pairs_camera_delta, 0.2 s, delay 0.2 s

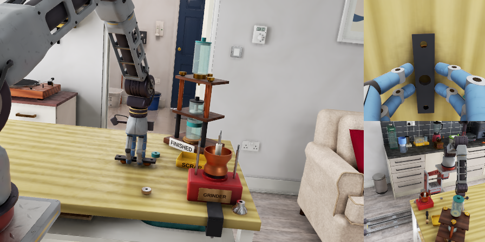R -156 125 1119, -9 96 27, 5 -27 96, 32, tips 19 -24 146, 18 24 146, -18 25 147, -18 -23 146. Base. Camera 454, 10 -96 -26

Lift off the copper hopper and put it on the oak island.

position x=+1 y=-15 z=-4 grip=+13 thumb thumb_x=+0 thumb_y=-9 thumb_z=+0 index index_x=+0 index_y=+8 index_z=+0 middle middle_x=+0 middle_y=+8 middle_z=+0 ring ring_x=+0 ring_y=-10 ring_z=+0 | base forward=+0 left=+0 turn_left=+0.0
